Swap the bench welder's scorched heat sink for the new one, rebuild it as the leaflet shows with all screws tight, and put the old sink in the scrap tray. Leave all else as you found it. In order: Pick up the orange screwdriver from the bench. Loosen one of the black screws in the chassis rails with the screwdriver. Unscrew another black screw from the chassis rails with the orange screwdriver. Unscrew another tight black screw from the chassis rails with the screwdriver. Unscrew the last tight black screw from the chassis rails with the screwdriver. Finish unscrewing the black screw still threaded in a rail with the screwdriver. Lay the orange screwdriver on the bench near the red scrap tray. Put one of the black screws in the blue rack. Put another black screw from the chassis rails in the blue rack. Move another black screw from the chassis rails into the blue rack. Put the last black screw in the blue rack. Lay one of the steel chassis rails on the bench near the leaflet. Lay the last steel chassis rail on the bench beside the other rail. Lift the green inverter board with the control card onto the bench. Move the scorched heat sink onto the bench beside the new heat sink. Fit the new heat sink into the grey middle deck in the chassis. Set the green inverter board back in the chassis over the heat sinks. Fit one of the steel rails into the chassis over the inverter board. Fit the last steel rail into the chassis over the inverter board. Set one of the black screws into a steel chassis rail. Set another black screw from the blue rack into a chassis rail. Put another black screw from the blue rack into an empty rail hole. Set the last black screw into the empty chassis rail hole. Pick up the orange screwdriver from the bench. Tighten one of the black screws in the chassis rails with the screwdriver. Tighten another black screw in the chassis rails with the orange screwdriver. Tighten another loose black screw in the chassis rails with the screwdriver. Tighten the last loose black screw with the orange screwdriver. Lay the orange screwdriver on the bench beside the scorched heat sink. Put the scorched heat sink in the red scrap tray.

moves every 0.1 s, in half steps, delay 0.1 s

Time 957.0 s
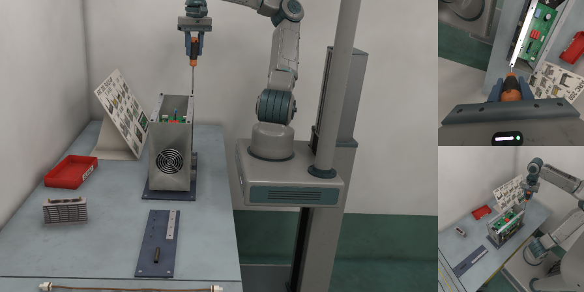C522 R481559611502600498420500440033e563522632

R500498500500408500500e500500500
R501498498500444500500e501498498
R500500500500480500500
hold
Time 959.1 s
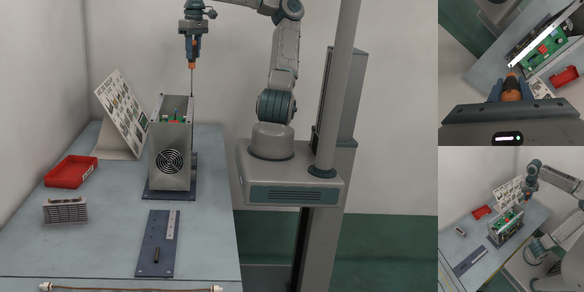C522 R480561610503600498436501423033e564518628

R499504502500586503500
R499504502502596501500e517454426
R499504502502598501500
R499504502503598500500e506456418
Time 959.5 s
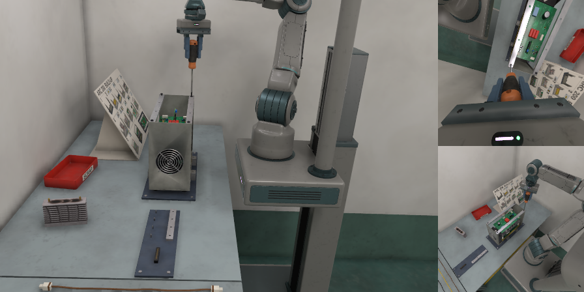C522 R480561610500600497401500484033e568509614

R499504502501600498500
R499504502501600498500e495464422
R499504502501592498500
R499504502501560498500
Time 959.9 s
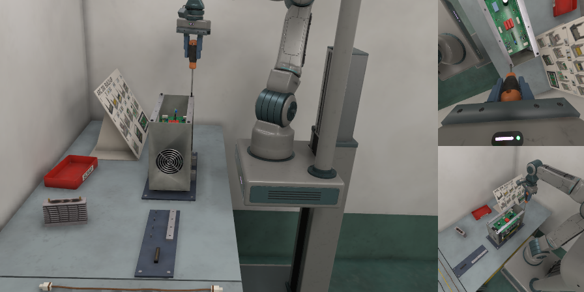C522 R480561610498600497415500552033e567502599

hold
hold
hold
R500504500503536500500e494490471
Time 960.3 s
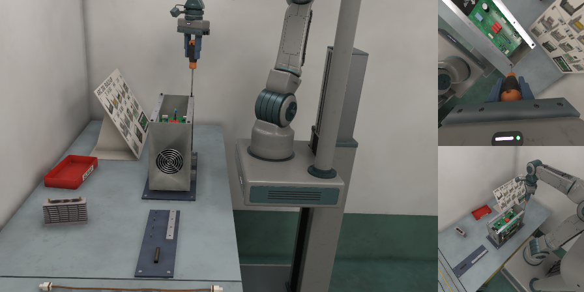C522 R480561610498600498420500560033e567501597

R499504502501568498500
R499504502501580498500e493490472
R500502503500576500500e497496490
R500502503500548500500
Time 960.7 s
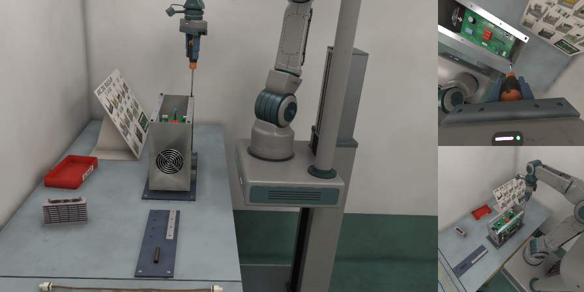C522 R480561610498600499455500589033e566499591

hold
R500502500501506498500
hold
hold
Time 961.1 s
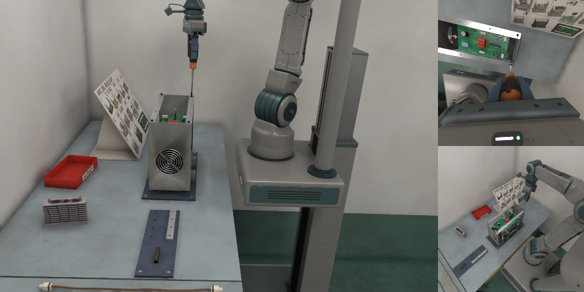C522 R480561610498600499468500595033e565499591

R502502501501536498500e502502504
R502502501501564498500e501502506
R503502502500550500500
hold
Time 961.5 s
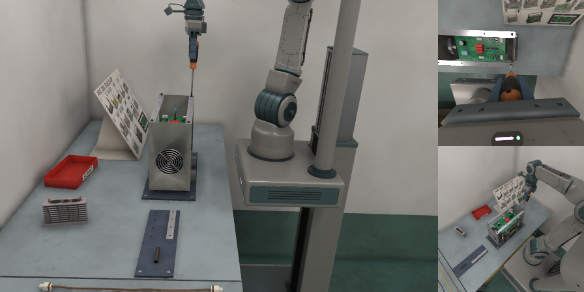C522 R480561610497600500495500600033e566499592

R502502501501506498500
hold
hold
R500502503501526498500e497500500
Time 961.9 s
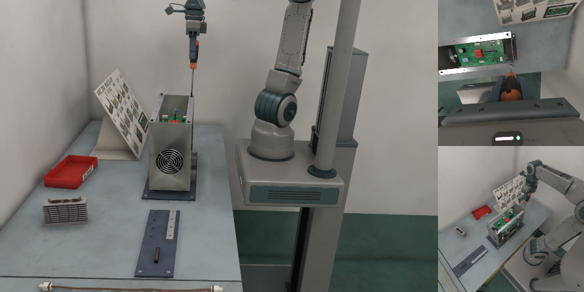C522 R480561610497600500498500600033e566499592

R500504503501550498500e496500499
R500504503501560498500e497500500
R500504503501556498500
R500502503501536498500e498498496
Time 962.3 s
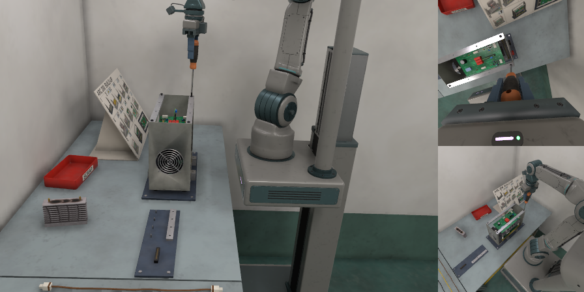C522 R480561610497600501531500595033e566499592

R502502501501516498500
hold
hold
R502504501501514498500
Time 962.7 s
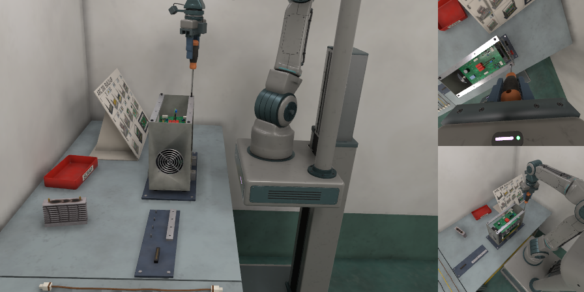C522 R480561610497600501541500591033e566499592

R502504501501524498500e496498495
R502504501501518498500
hold
hold
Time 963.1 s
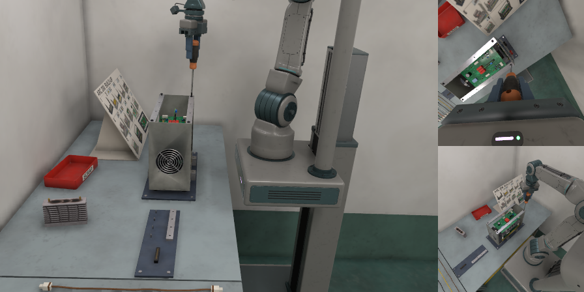C522 R480561610497600501549500587033e566499592

R500504503501516498500
R500504503501524498500
R500504503501518498500
hold
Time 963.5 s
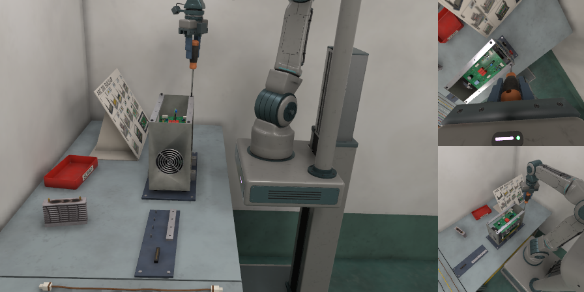C522 R480561610498600501558500582033e566499591

hold
hold
R502504501501516498500e499502504
R500504503501524498500e500504510
